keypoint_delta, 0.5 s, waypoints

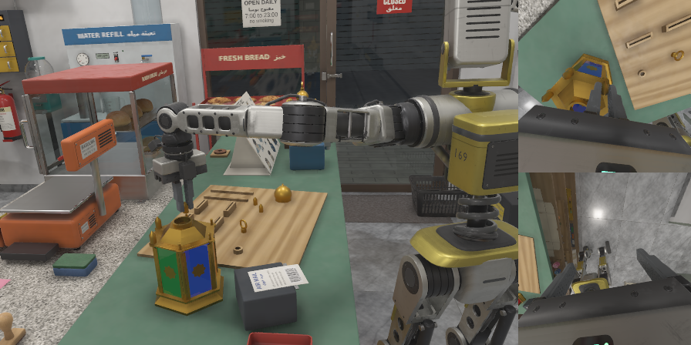R 652 187 1431, 0 100 0, 98 0 18, 110. L -194 411 932, 0 100 0, 80 0 60, 13. Base. Camera 603, -2 34 94, 100 5 0

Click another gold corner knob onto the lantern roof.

L500512500490501493511501509 B500500500
